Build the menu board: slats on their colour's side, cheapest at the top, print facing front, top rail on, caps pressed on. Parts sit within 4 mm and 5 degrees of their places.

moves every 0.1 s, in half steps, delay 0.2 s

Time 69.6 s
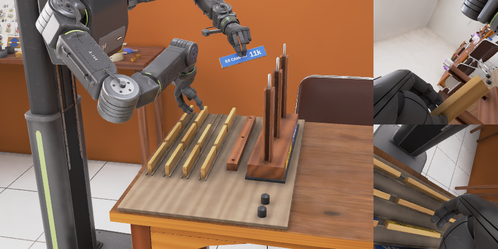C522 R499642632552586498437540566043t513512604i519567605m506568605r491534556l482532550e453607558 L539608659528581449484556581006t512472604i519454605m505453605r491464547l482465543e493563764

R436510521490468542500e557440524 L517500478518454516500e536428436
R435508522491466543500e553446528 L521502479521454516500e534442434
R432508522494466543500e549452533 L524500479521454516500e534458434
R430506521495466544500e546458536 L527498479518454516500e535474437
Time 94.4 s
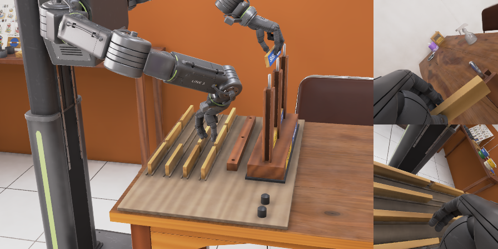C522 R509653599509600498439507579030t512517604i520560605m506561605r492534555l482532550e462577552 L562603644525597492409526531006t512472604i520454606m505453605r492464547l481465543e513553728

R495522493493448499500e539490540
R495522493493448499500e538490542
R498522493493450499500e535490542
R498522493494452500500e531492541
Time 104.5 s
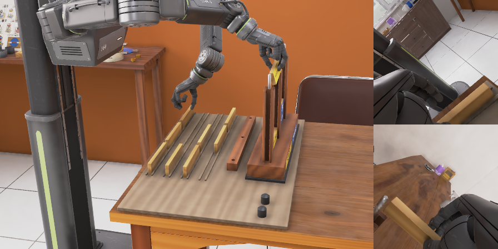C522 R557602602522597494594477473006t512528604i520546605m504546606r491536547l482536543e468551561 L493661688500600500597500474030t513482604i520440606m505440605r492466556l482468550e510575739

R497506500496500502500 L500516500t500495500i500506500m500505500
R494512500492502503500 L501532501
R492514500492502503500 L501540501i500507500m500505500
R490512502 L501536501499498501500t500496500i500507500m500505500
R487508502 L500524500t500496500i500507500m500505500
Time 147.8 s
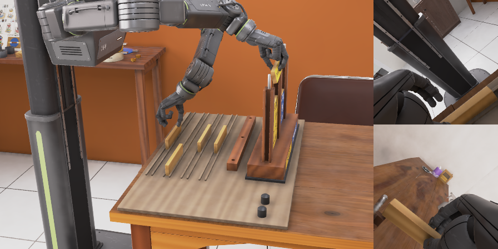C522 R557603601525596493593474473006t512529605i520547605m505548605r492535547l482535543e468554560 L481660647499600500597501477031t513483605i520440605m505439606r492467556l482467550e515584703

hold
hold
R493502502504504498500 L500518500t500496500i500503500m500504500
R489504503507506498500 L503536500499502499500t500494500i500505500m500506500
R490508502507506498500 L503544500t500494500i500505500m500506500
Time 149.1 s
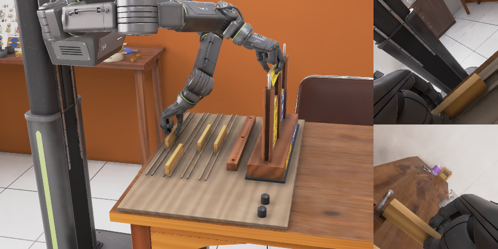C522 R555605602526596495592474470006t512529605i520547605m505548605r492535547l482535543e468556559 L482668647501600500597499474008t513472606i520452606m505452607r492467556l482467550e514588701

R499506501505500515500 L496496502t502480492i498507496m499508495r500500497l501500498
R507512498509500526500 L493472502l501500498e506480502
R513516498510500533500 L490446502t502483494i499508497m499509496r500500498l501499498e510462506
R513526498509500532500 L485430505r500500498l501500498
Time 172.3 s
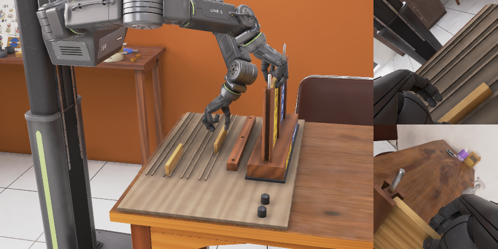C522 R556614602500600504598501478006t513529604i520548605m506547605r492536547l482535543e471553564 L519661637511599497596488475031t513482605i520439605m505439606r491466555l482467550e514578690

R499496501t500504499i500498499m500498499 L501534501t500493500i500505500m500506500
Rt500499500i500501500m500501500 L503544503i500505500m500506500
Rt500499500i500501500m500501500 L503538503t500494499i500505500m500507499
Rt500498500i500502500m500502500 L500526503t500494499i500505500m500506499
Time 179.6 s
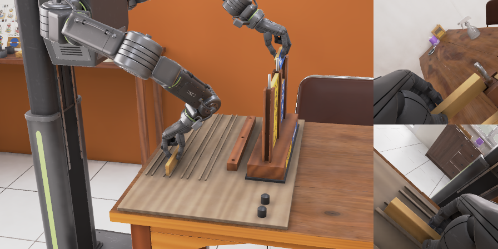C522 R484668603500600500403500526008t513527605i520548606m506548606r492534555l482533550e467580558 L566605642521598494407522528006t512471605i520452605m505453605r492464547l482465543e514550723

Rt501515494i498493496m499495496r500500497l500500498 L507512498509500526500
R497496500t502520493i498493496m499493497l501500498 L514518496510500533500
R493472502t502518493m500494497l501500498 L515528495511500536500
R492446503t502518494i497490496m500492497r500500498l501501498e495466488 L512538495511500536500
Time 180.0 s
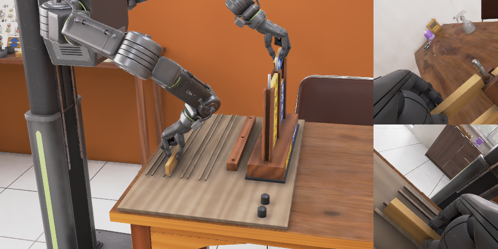C522 R483668603500600500403500526006t513528604i521547607m505547605r492534554l482533549e467580558 L566607643512599498405513529006t512471604i520452605m505453605r492464547l482465543e514549722

R485430505r500500498e490452481 L507556495506500527500
R479430505r500500498l500500498 L501568499e510536474
R482448505 L497568500e507532483
Rr500500498l500500498 L499554501
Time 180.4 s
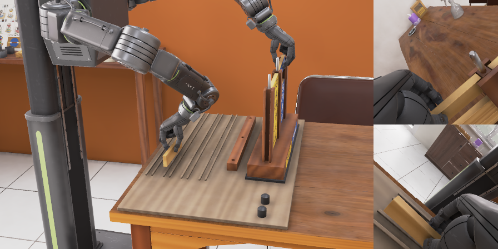C522 R482661603500600500403500526006t513529604i520547606m506547605r492534551l483534546e466576556 L567614642494600503404494529006t512471604i520452605m505453605r492464547l482465543e515552716

L499534501
hold
Rr500501498l500501499
hold
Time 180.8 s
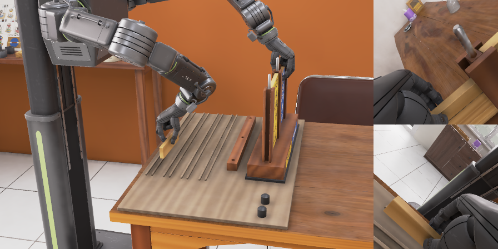C522 R481656604500600500403500526006t513529604i520547606m506547605r492534549l482533544e465571554 L567622642493600503405492529006t512471604i520452605m505453605r492464547l482465543e516556714

hold
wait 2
R499492501500510500500r499501499l500501499 Lt501491498i499504499m500505498
R500486503499522499500 L496496502t499500500i500501500m500501500
R503478505500536497500 L496494502t500501500i500499500m500499500
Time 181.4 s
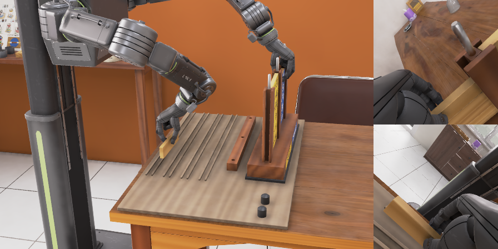C522 R481656604500600500403500526006t513529604i520547606m506547605r492535548l482534544e465571554 L567623642493600502404493529006t512471604i520452605m505453605r492464547l482465543e516556714

R506472505498544496500 Lt500501500i500498500m500498500
R509470508500550494500 Lt500501499i500497499m500498499
R510468509500550494500 L499494501t500502500i500497500m500497500
R513466512501552496500 L499470501t500507500i500492500m500492500r500502502l500502502
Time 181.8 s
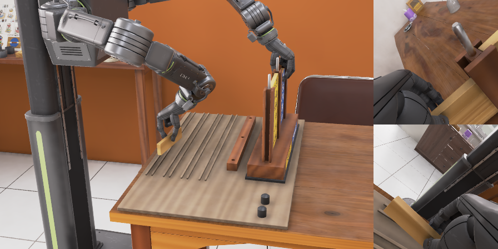C522 R481653604501600500409501540006t513529604i520547606m506547605r491536547l482535543e462570551 L567622642493600502404493529010t512473605i520451606m505451605r492464547l482465543e516556714

R516466515501552496500e478484480 L493446502t500512500i500487500m500487500r500501502l500501502
R519464517501552496500 L467434510t500513500i500486500m500486500r500502506l501502504
R522464520501550496500 L435436519i500491500r500500504
R524462524501550496500 L403452531t500504500r500500502l500500501
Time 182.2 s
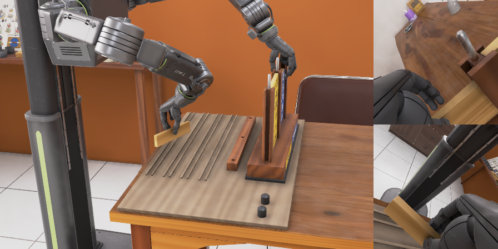C522 R484648606503600499423503564006t513529604i520547606m506547605r491536547l482535543e457568547 L567619642493600503404493529024t512480605i520443605m506443605r492465548l481466544e516555715

R526462525502550494500e488480492 L385468542r500500502l500500501e480466565
R530462527502552494500e490478494 L382490558l500500501e477476574
R533462526502552494500e493476496 L391512574501500499500e475490582
R536462529502552494500e496476499 L412538590r500500502l500500501e474512589
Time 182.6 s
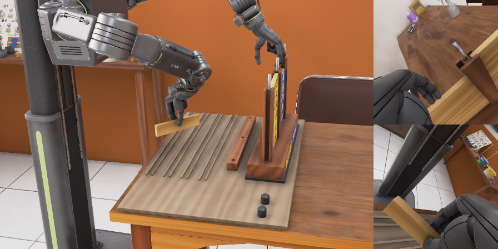C522 R488643609505600498444505583006t513529604i520547606m506547605r491536547l482535543e455565545 L555611645494600502404493529042t512488605i520434605m506433605r492465552l482467547e513549723

R537462530502550494500e499474501 L434558602500500497500l500500501e471530595
R539462532504550493500e502472504 L450572608l500500501e467542597
R540462533505550494500e505468507 L458578610499500499500l500500501e461548601
R540462533505550494500 L463580611498500496500e454552593
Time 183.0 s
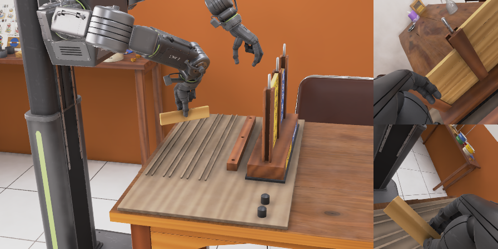C522 R493637613508600497469505595006t513529604i520547606m506547605r491536547l482535543e454561545 L541615658495600502404495529042t512488605i520434605m506433605r492466555l482467548e509549737

R543460533505552494500 L464580610e446556597
R544460534504552493500 L464580610498500496500l501500501e435570597
R546460533504550493500 L465576605498500496500
R547462534505550494500e522450533 L470566591
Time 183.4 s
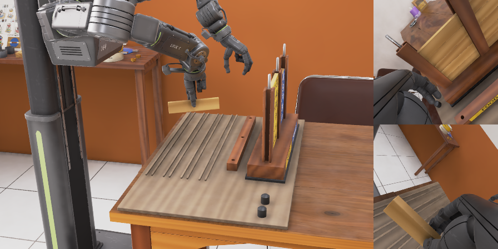C522 R500631618510599497497503600006t513529604i520547606m506547605r491536547l482535543e455555547 L535627675498600501404497529042t512488605i520434605m506433605r492466555l482467549e502557753

R549462533507550493500e520460531 L476550572
R549462533507550493500e520470529 L484532545
R550462534507550493500e521478527 Le480516517
R552462535507552493500e523494523
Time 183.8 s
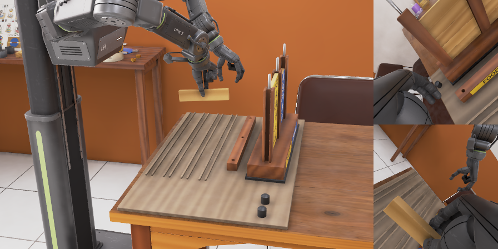C522 R508625624512599496524501597006t513529604i520547606m506547605r491536547l482535543e458547552 L531638690499600500404499529042t512488605i520434605m506433605r492466555l482467550e492566766

R553464534508552494500e525506523
R556464534509552492500e527514521
R556464531508552491500
R556466531508552491500
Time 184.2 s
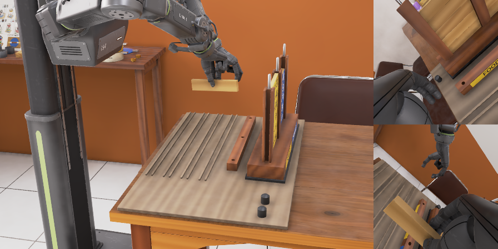C522 R517620629514599495550497587006t513529604i520547606m506547605r491536547l482535543e461544556 L530640693499600501404499529042t512488605i520434605m506433605r492466555l482467550e489568768

R557468529508552491500
R558468528508552491500
R557470526508552491500
R557470526509552492500
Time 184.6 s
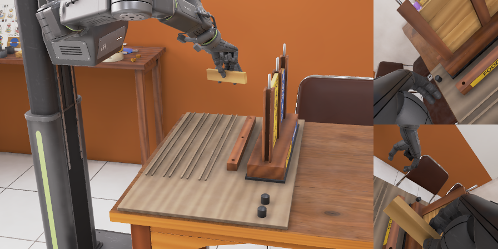C522 R526615634516598494571492570006t513529604i520547606m506547605r491536547l482535543e466547560 L530640693499600501404499529042t512488605i520434605m506433605r492466555l482467550e489568768

R557472524511550491500e535504550
R556474521511550491500e534504552
R558474519509550490500
R556476518508550491500
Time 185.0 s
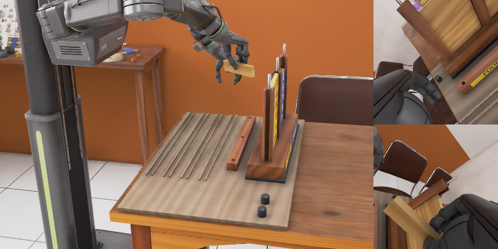C522 R535610638519598494587486547006t513529604i520547606m506547605r491536547l482535543e471548566 L530640693499600501404499529042t512488605i520434605m506433605r492466555l482467550e489568768

R558478517508550491500
R555480514511550491500
R554482511511550491500
R554482508511550491500t501517494r500501500
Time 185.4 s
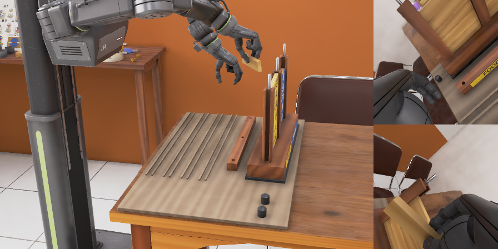C522 R545607641521598493596481521006t513529604i520547606m506547605r491536547l482535543e477549575 L530640693499600501404499529042t512488605i520434605m506433605r492466555l482467550e489568768

R556484507511550491500e525508568
R557486502511548491500
R561488501509544492500
R565490493507530493500
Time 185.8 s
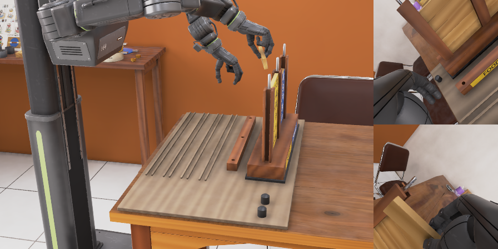C522 R555604643523597493597476493006t513529604i520547606m506547605r491536547l482535543e481551584 L530640693499600501404499529042t512488605i520434605m506433605r492466555l482467550e489568768

R563494489
R545496489
R525496493
hold
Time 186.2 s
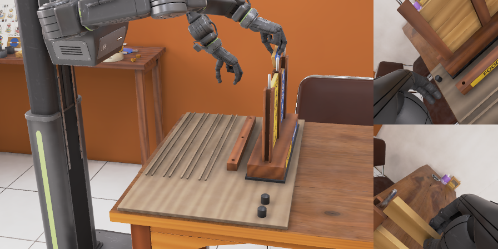C522 R565603643525597493593474473006t513529604i520547606m506547605r491536547l482535543e484553594 L530640693499600500404499529042t512488605i520434605m506433605r492466555l482467550e489568768

R500498497500500500500
hold
hold
hold
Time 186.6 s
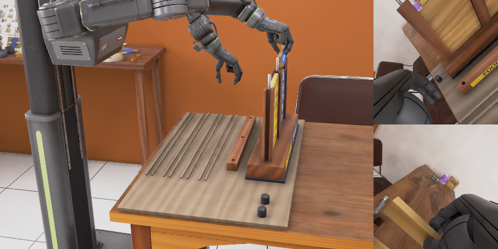C522 R568602642526596492592473473006t513529604i520547606m506547605r491536547l482535543e484554595 L530640693499600500404499529042t512488605i520434605m506433605r492466555l482467550e489568768

hold
hold
L497498497
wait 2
R496500499497502500500e503514505
R496502499494502500500e505520507
R494504500493502502500e505522510
R494504500493502502500
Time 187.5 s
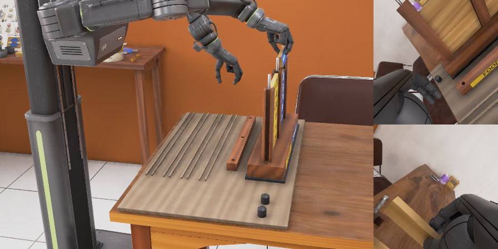C522 R568602642525596492592474472006t513529604i520547606m506547605r491536547l482535543e484555595 L530640693499600500404499529042t512488605i520434605m506433605r492466555l482467550e489568768

R494506500e505520510
R496506499e504526504
R494508498e504524501
R491508498e503524497
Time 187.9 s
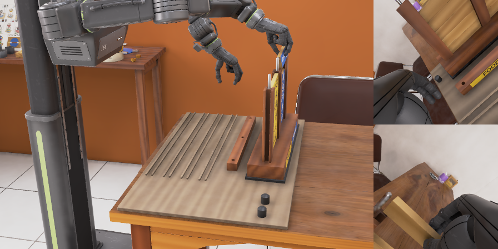C522 R568604642524596488592474472006t513529604i520547606m506547605r491536547l482535543e485557596 L530640693499600500404499529042t512488605i520434605m506433605r492466555l482467550e489568768

R489506501
R485504502
R483504504
R485504502
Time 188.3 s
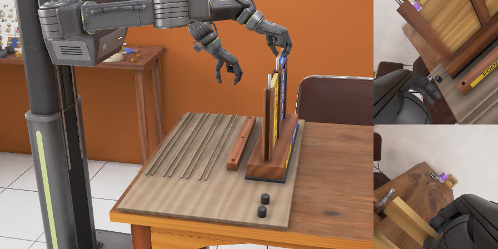C522 R567605642524596488592473472006t513529604i520547606m506547605r491536547l482535543e485561596 L530640693499600500404499529042t512488605i520434605m506433605r492466555l482467550e489568768

R489506501502500507500
R497508497504500517500
R505512497509500526500
R512516495510500533500
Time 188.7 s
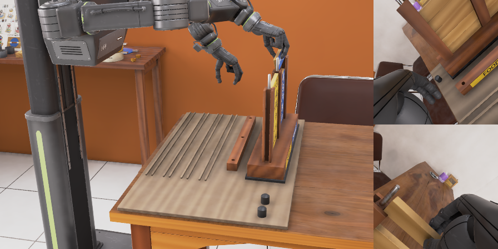C522 R565606643524596488593474472006t513529604i520547606m506547605r491536547l482535543e485561595 L530640693499600500404499529042t512488605i520434605m506433605r492466555l482467550e489568768

R512528495510500531500
R510538495507500525500
R504538496505500515500
R500530497
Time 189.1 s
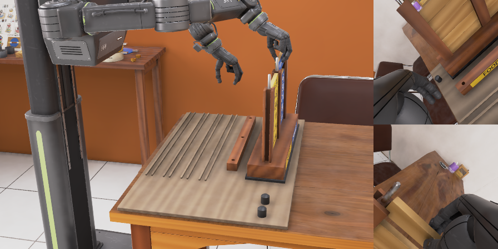C522 R567609642508599492595490471006t513529604i520547606m506547606r491536547l482535543e486563599 L530640693499600501404499529042t512488605i520434605m506433605r492466555l482467550e489568768

hold
hold
hold
hold
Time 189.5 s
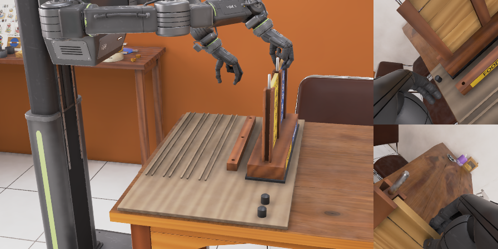C522 R567614642501600495596497471006t513529604i520547606m506547606r491536547l482535543e486567601 L530640693499600500404499529042t512488605i520434605m506433605r492466555l482467550e489568768

R497498497t502512496i499492497m499493497
R497496497t501504499i500497499m500498499
R497494497t500499500i500501500m500501500
Rt500499500i499502500
Rt500499500i499502500m500502500
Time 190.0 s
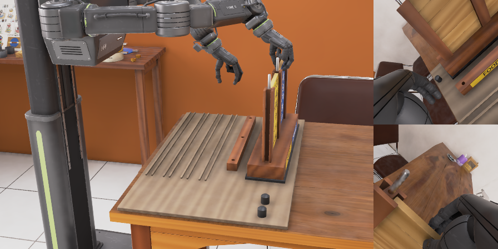C522 R567614642501600495596497471007t513527605i520547606m506548606r491536547l482535543e486567601 L530640693499600500404499529042t512488605i520434605m506433605r492466555l482467550e489568768

R496492499t500498500i499502500m500502500
R493468499500498500500t500495500i500507500m500506500r500499501l500499501
R483446501500494500500t500490500i500512500m500511500r500500503l500500502
R449442509500482500500t500486499i501515499m500515499r500499504l500499503e492452455
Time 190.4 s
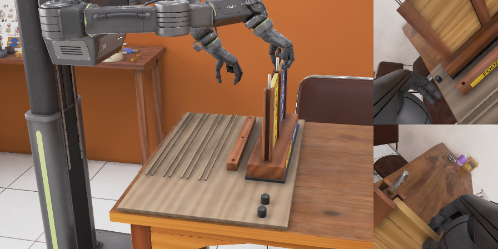C522 R567614642501600495596497471012t513525605i519550606m506550606r491536547l482535543e486566601 L530640693499600500404499529042t512488605i520434605m506433605r492466555l482467550e489568768

R410454517501468501500t500485499i500516499m500516499l501497504e483430429
R380476514500458503500t500491500r500498505l501498504e472432405
R364496508502452504500i500505500m499506500r500499504l500500503e466446400
R358512500502450507500r500499503l500500502
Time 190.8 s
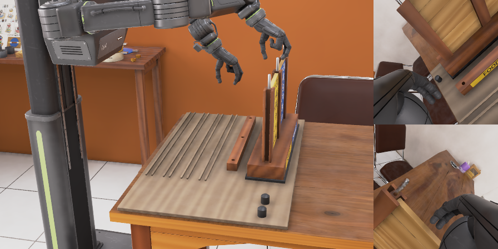C522 R560606644502600495598497482045t513510604i520568605m506567605r491535551l482533547e485560595 L530640693499600500404499529042t512488605i520434605m506433605r492466555l482467550e489568768

R359522493502450507500r500500502
R362532487502448507500l501500501
R363540480500448506500
R365548474502448504500
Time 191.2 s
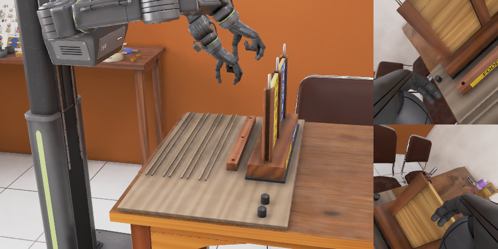C522 R539607644502600495600498508050t513508605i520570606m505571605r491534555l482533549e480553579 L530640693499600500404499529042t512488605i520434605m506433605r492466555l482467550e489568768

R369554469502448504500 L498500493
R375560463502448504500 L502510467500498497500
R380564460502448504500 L506522436
R387568456502448504500 L511538403
